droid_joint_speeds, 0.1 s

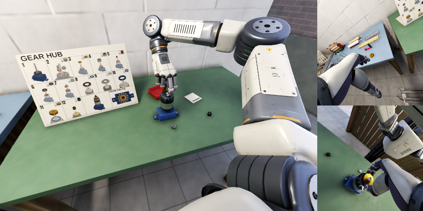R joints 125 51 -121 84 139 -115 -130, 455 -333 1002, 0 0 -100, -96 29 0, 30, tips 14 24 124, 24 68 125, 7 70 125, -10 42 56, -22 42 51. L joints -49 82 95 110 93 -98 13, 376 499 1090, 0 0 -100, -100 0 0, 96, tips 15 12 123, 21 -106 124, 4 -106 125, -13 -107 122, -28 -104 102. Torso joints 572. Base. Head -36 41. Camera 119 -49 1293, 62 -44 -65, -58 -81 0

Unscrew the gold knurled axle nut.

[0.39, -0.43, -0.66, 0.17, -0.24, 0.02, -1.40, 0.83, 0.000, 0.000, 0.000, 0.000, 0.000, 0.000, 0.000, 0.000, 0.000, 0.000, 0.000, 0.000, 0.000, 0.000, 0.000, 0.00, 0.00, -0.01, 0.03, 0.00, 0.01, 0.02, 0.00, 0.000, 0.000, 0.000, 0.000, 0.000, 0.000, 0.000, 0.000, 0.000, 0.000, 0.000, 0.000, 0.000, 0.000, 0.000, 0.007, 0.000, 0.000, 0.00, 0.00, 0.00]
